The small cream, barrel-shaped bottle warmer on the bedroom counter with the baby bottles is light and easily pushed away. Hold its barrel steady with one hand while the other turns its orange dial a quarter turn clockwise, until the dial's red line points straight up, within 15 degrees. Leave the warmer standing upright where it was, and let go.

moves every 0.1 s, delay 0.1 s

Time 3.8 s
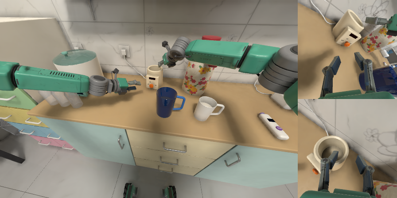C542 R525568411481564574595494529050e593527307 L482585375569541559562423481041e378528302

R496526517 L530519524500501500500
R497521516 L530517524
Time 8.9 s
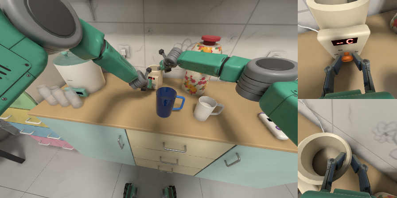C542 R523580420482564575595493530013e581536310 L503599394531564570594490468028e450504307

hold
hold
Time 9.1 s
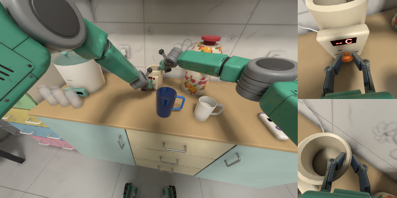C542 R523580420482564575595493529013e581536310 L503599394530564571594492468028e452503307

hold
L500499499500500499500
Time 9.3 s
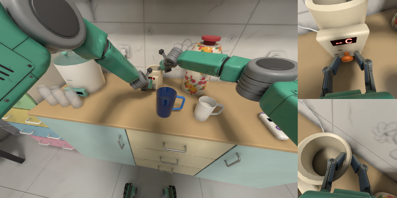C542 R523580420482564575595493529013e581536310 L503599394530564571594492468042e452504307

L500499498498500493500
L500499498495500486500
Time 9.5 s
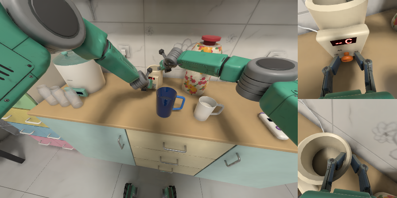C542 R523580420482564575595493529013e581536310 L503599394530564571594491468042e451504307

L498499500494500483500
L498498500494501482500
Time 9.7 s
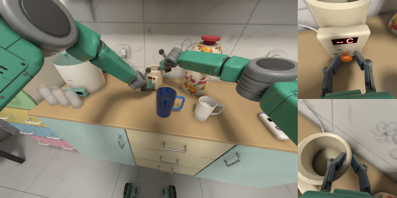C542 R523580420481564575595493530013e581536310 L504599394536563568593481469042e443506310

L499498499494501481500
L500498499494500481500
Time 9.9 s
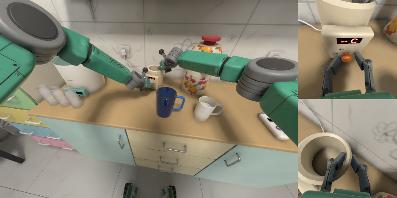C542 R523580420482564575595493530013e582536310 L504599394545561565589467470042e432511313

L500498499494500482500
L500498499494500482500
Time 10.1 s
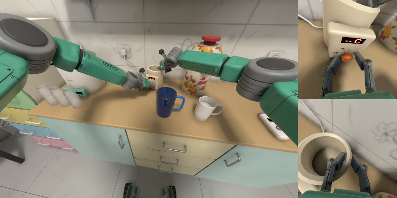C542 R523580420482564575595493530013e582536310 L504599394553557562584453472042e422518315

L500498499494500481500
L500499499495500482500
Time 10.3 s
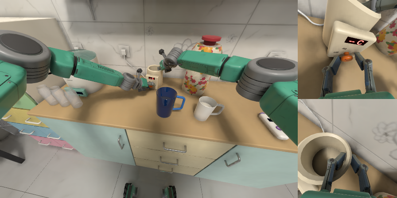C542 R523580420482564575595492530013e582536310 L504599394560553560577442474042e415526315

L500499499496501485500
L500498499497501489500
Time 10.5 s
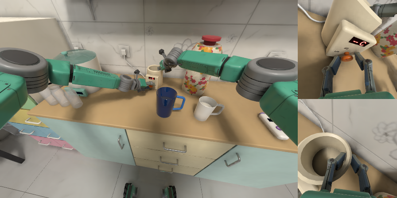C542 R523580420482564575595492530013e582536310 L504599394567547558568431477042e408535315

hold
L501498499500500498500
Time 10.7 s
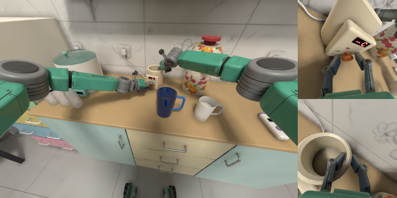C542 R523580420482564575595492530013e582536310 L503599394571542556562424479042e405541314

hold
L501499499500500500460
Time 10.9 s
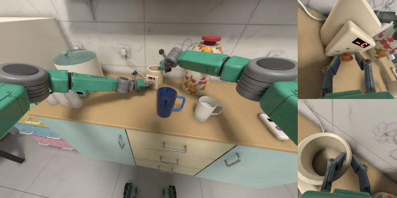C542 R523580420482564575595492530013e582536310 L503599394572541556561423479042e404542314

hold
hold
hold
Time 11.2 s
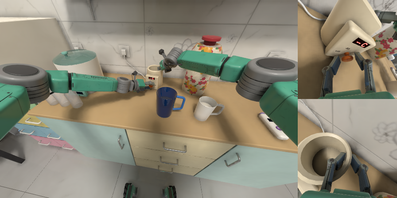C542 R523580420482564575595492530013e582536310 L503599394572541556561423479042e404542314

hold
hold
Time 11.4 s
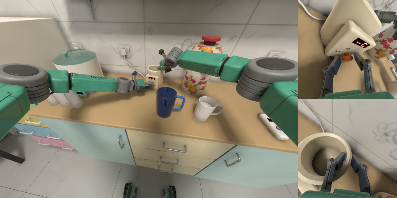C542 R523580420482564575595492530013e582536310 L503599394572541556561423479029e404542314

L501499498500500501500
L501499498502500507500
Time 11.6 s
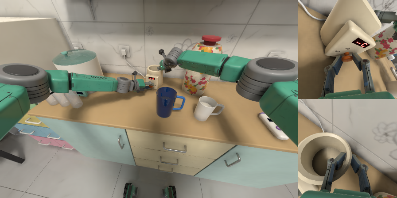C542 R523580420482564575595492530013e582536310 L503599394572541556561423479028e404542314

L501499498505500514500
L501499498506500517500
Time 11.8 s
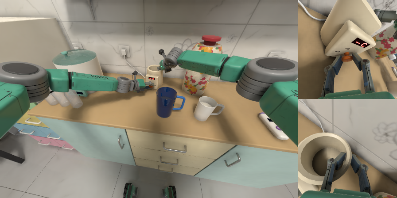C542 R523580420482564575595492530013e582536310 L504599394568545557566428478028e408535315

L501499499506501518500
L501499499506501518500
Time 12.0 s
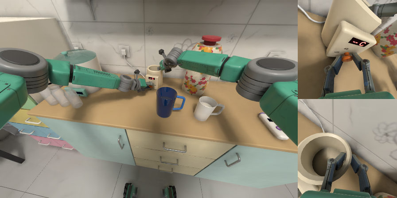C542 R523580420482564575595492530013e582536310 L504599394563550559573436476028e411531315

L501499499507501518500
L501499499507501518500
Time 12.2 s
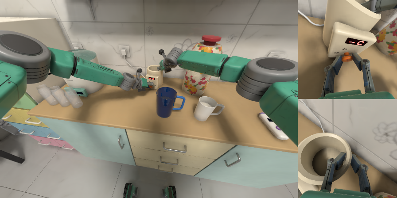C542 R523580420482564575595492530013e582536310 L504599394556555561581448473028e418522315

L500499499507501518500e548472492
L500499498506501518500
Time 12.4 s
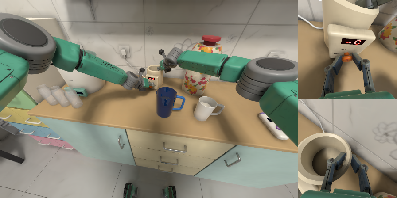C542 R523580420482564575595492530013e582536310 L503599394549559564587461471028e427514314

L500499498506500517500
L500499499505500514500
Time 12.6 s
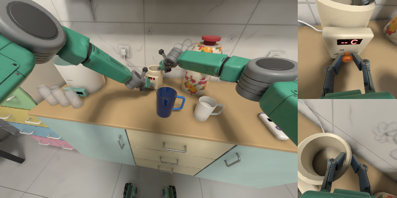C542 R523580420482564575595493530013e582536310 L503599394538563568592478469028e444506309

L500499499504501510500
L500500499502501505500e513503498
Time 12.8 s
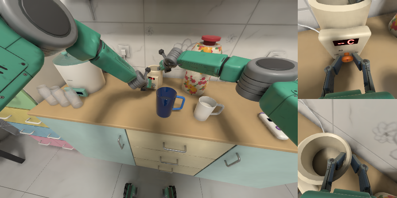C542 R523580420482564575595493530013e581536310 L503599394533564570594486468028e448504308

hold
hold
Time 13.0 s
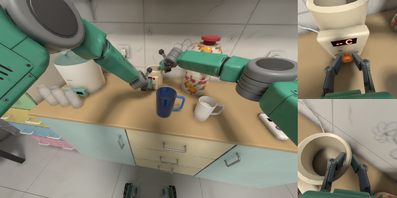C542 R523580420482564575595493529013e581536310 L503599394530564571594491468028e451504307

hold
R501498499500500501535 L500499498500500500513
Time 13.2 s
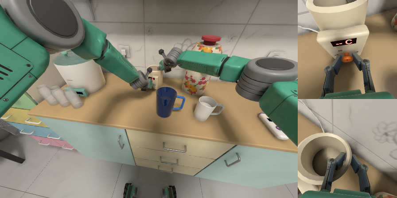C542 R523580420482564575595492529013e581536310 L503599394530564571594491468028e451504307

hold
hold
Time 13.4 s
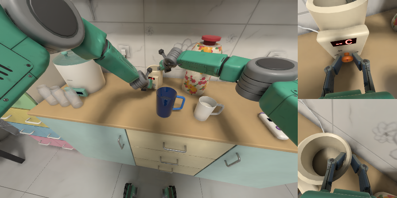C542 R523580420482564575595492529013e581536310 L503599394530564571594491468028e451504307

hold
hold
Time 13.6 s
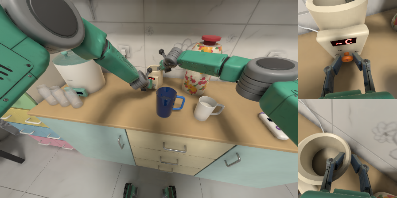C542 R523580420482564575595493529029e581536310 L503599394530564571594491468039e451503307

L500498499
hold
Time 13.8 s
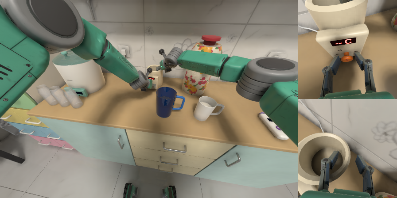C542 R523580420482564575595493529049e582536310 L503599394530564571594491468042e451504307

hold
R500496496 L499495497
R501491492 L497490492
